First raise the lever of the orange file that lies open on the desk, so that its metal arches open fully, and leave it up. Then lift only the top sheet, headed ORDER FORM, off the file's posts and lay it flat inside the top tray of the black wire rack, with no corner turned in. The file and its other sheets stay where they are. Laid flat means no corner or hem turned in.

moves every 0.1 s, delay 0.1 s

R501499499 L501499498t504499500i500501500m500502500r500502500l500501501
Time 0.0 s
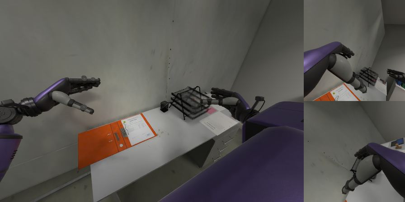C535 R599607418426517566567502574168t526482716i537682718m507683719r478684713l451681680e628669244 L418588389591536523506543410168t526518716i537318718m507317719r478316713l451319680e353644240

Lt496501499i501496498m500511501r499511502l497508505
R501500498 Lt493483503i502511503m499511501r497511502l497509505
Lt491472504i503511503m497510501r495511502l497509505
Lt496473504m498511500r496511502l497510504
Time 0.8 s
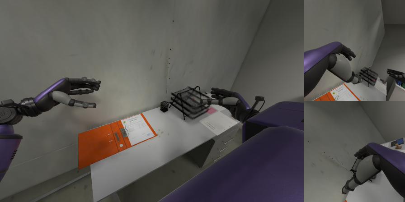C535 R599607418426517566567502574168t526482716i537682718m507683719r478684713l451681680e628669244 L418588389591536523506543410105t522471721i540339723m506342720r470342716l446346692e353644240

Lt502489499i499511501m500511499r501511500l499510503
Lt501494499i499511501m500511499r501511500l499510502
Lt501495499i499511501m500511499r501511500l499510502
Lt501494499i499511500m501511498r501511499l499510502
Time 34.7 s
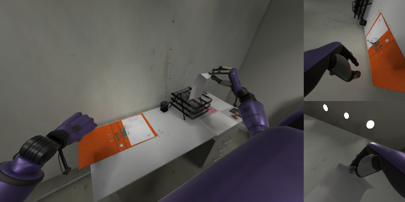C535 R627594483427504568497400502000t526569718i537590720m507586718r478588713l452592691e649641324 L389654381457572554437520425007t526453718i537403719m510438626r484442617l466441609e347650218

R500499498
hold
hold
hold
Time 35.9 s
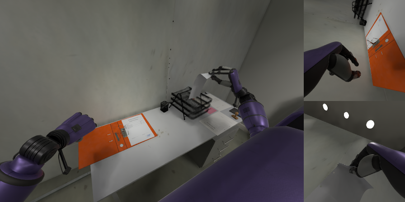C535 R627594483428504569497400502000t526569718i537590720m507586718r478588713l452592691e649641324 L389654381457572554437520425007t526453718i537403719m510438626r484442617l466441609e347650218

hold
hold
hold
hold
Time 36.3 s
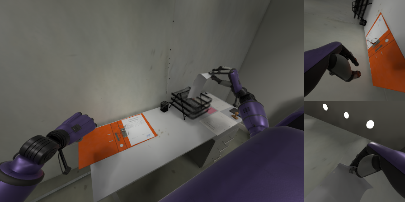C535 R627594483428504569497400502000t526569718i537590720m507586718r478588713l452592691e649641324 L389654381457572554437520425007t526453718i537403719m510438626r484442617l466441609e347650218

hold
hold
hold
R501505502
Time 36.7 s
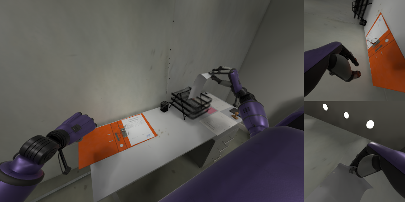C535 R627594483428504569497400502000t526569718i537590720m507586718r478588713l452592691e649641324 L389654381457572554437520425007t526453718i537403719m510438626r484442617l466441609e347650218

R501512505
R501516506
R502517504
R506516495
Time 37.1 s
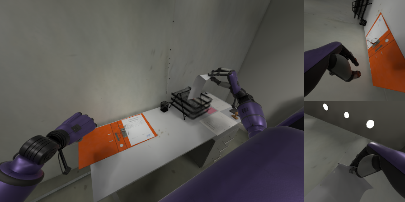C535 R628600485427503569497400502000t526569718i537590720m507586718r478588713l452592691e647640327 L389654381457572554437520425007t526453718i537403719m510438626r484442617l466441609e347650218

R509515486
R513515479
R514515475e499507491
R513516472
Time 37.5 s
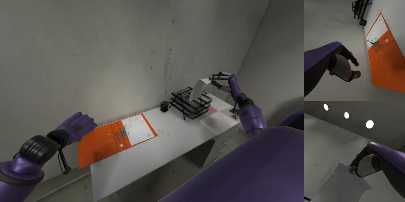C535 R632607479428504569497400502000t526569718i537590720m507586718r478588713l452592691e648644320 L389654381457572554437520425007t526453718i537403719m510438626r484442617l466441609e347650218

R512517472499499500500
R512517472499499499500
R511517471499499499500
R509519473499499499500
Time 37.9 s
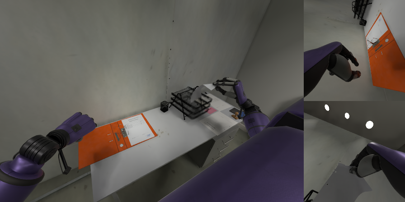C535 R637615467429506570495400504000t526569718i537590720m507586718r478588713l452592691e651649308 L389654381457572554437519425007t526453718i537403719m510438626r484442617l466441609e347650218

R507521474499498498500
R507522476
R506523477499498499500e498503495
R505524478498499499500e498504494
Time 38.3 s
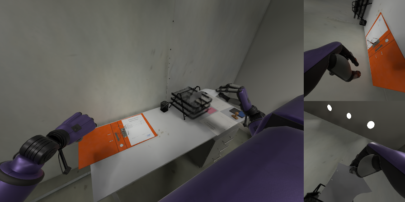C535 R641625456429509570493400506000t526569718i537590720m507586718r478588713l452592691e652652298 L389654381457572554437519425007t526453718i537403719m510438626r484442617l466441609e347650218

R504523479498498498500e500502494
R503524481498498498500e500501497
R502524484497499498500e500500497
R501524486497499497500e501499498
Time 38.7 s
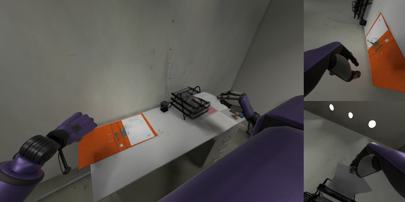C535 R642636447429514569490401510000t526569718i537590720m507586718r478588713l452592691e652654290 L389654381457572554437520425007t526453718i537403719m510438626r484442617l466441609e347650218

R500523487498499497500
R500523488497499497500
R500520490497499497500
R501510493
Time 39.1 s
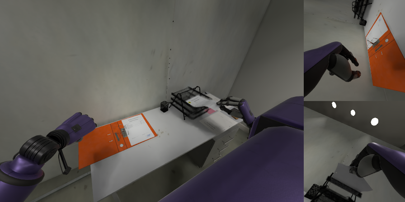C535 R642647442430520568486402514000t526569718i537590720m507586718r478588713l452592691e653654286 L389654381457572554437520425007t526453718i537403719m510438626r484442617l466441609e347650218

hold
hold
hold
R494501507498499498500
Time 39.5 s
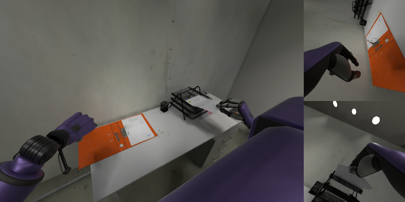C535 R643649441429521568485402514000t526569718i537590720m507586718r478588713l452592691e654654286 L389654381457572554437520425007t526453718i537403719m510438626r484442617l466441609e347650218

R487502516496499496500
R482501524495499495500
R481501526495500494500
R481502526495500493500e502491524
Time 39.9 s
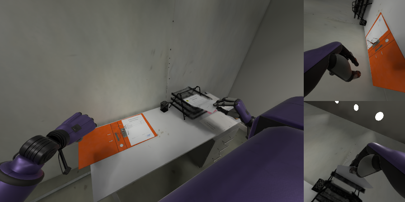C535 R636650449429528565479404519000t526569718i537591720m507586718r478588713l452592691e656650292 L389654381457572554437520425007t526453718i537403719m510438626r484442617l466441609e347650218

R482502526494500493500e502491525
R482501525494501493500
R483501524495501493500
R484500523495501493500
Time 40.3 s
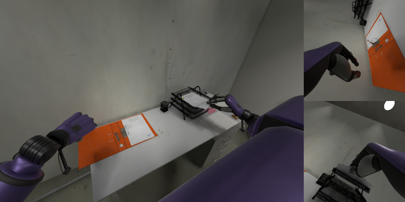C535 R628653461432541560470409527000t526569718i537591720m507586718r478588713l452592691e659645300 L389654381457572554437520425007t526453718i537403719m510438626r484442617l466441609e347650218

R485499522495502493500
R485499521495502493500
R485499521495502493500
R487499519496502494500
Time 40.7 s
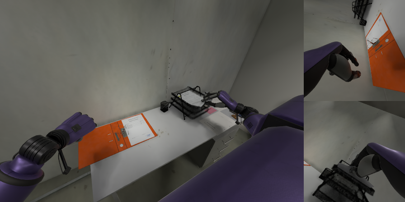C535 R622654470435551556462414534000t526569718i537591720m507587718r478588713l452592691e662640305 L389654381457572554437520425007t526453718i537403719m510438626r484442617l466441609e347650218

R491499515497502495500e497491521
R496499507499502497500
R499498501
hold
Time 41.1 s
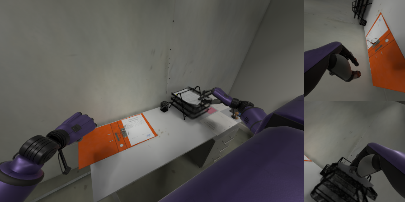C535 R618654478440559553456419539000t526569718i537591720m507587719r478588713l452592691e664635311 L389654381457572554437520425007t526453718i537403719m510438626r484442617l466441609e347650218

hold
hold
hold
hold
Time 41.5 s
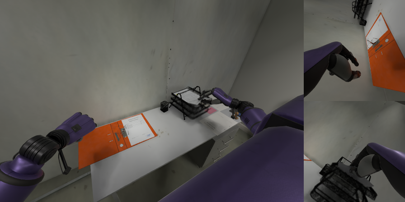C535 R618655477440559555456419539000t526569718i537591720m507587719r478588713l452592691e664636310 L389654381457572554437520425007t526453718i537403719m510438626r484442617l466441609e347650218

hold
hold
R500497498t501509497i500494498m501500500r500502500l500502500
R500496498t500500498i500503499m500508500r499510500l499509500
R501494497t500490500i500512500m500517501r500516501l499513500
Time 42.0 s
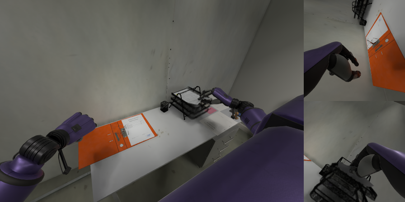C535 R618654477440559555457419539000t526570718i537592720m507588719r478591713l452595691e664636310 L389654381457572554437520425007t526453718i537403719m510438626r484442617l466441609e347650218

R503493495t500487500i499515500m500519501r501511499l500517500
R508492490t500488501i500516501r500512500l501510500
R512492486i500507499l501507500
R514491483l500502500
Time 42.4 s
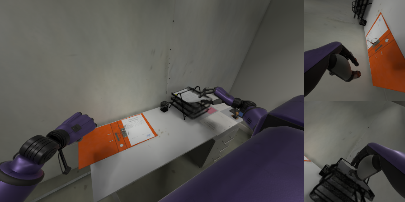C535 R621651474441559555456419539025t526557718i537608720m507607720r478607713l452610691e667635306 L389654381457572554437520425007t526453718i537403719m510438626r484442617l466441609e347650218

R515490481i500499499r500501500
R513490480
R510489477500499501500
R505485471501499502500e502504486
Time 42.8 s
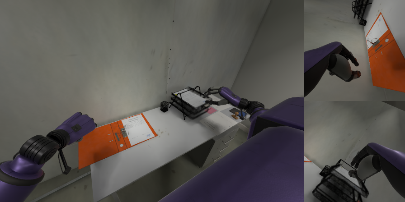C535 R627646465441559556457419539025t526556718i537607719m507607720r478608713l452612691e672634297 L389654381457572554437519424007t526453718i537403719m510438626r484442617l466441609e347650218

R501482465502500503500e500508478
R496480461502500503500e500508474
R493480461502499504500
R494485468
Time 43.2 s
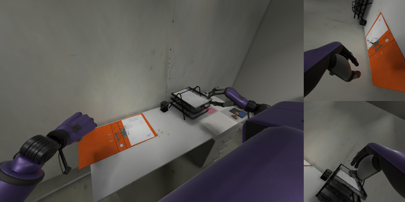C535 R626637450441555559460417538025t526556718i537607719m507607720r478608713l452612691e673637279 L389654382457572554437519424007t526453718i537403719m510438626r484442617l466441609e347650219

R496490478501498503500
R498495489
hold
hold
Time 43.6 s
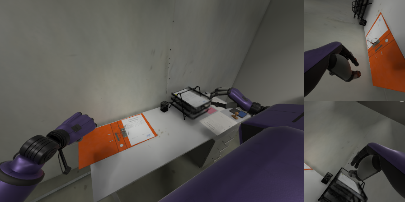C535 R624634444440554559461416537025t526556718i537607719m507607720r478608713l452612691e673638273 L389654382457572554437519425007t526453718i537403719m510438626r484442617l466441609e347650218

hold
hold
hold
hold
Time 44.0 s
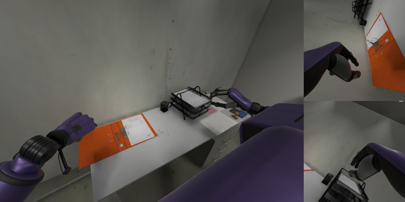C535 R624634444439553558461415537025t526556718i537607719m507607720r478608713l452612691e672639275 L389654381457572554437520425007t526453718i537403719m510438626r484442617l466441609e347650218

hold
hold
hold
hold
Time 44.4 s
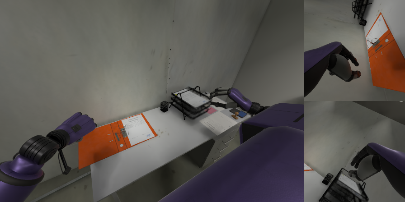C535 R624635444439553558461415537025t526556718i537607719m507607720r478608713l452612691e672639275 L389654381457572554437520425007t526453718i537403719m510438626r484442617l466441609e347650218

hold
hold
hold
hold
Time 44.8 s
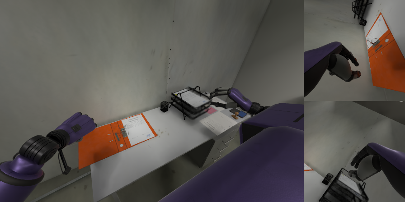C535 R624635444439553558461415537025t526556718i537607719m507607720r478608713l452612691e672639275 L389654381457572554437520425007t526453718i537403719m510438626r484442617l466441609e347650218

done
